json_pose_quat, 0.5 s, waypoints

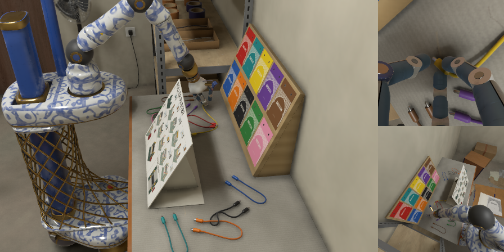R 592 20 30, 39 13 -91, -81 -42 -40, 15, tips 0 -23 146, 9 5 150, -12 6 150. Base. Camera 328 -1496 963, 10 81 -57, 99 -12 -1
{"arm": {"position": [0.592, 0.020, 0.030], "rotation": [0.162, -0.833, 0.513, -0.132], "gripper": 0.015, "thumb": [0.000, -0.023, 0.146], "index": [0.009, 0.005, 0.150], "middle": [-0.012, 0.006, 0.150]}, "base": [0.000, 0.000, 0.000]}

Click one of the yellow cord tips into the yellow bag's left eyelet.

{"arm": {"position": [0.610, 0.024, 0.016], "rotation": [0.194, -0.742, 0.620, -0.164], "gripper": 0.000, "index": [0.002, 0.004, 0.147], "middle": [-0.005, 0.005, 0.148]}}
